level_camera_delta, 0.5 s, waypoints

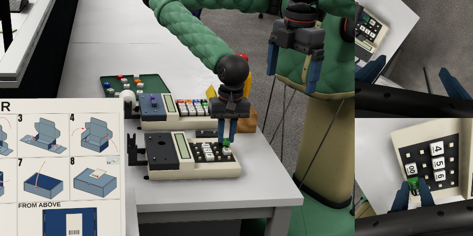R 174 635 1222, 0 100 0, -99 0 -14, 21. L 268 357 986, 0 100 0, 55 0 -84, 110. Base. Camera 711, 2 43 90, 100 -5 0

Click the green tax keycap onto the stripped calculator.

R500522501500500500479 L500500501500500500500 B500500500
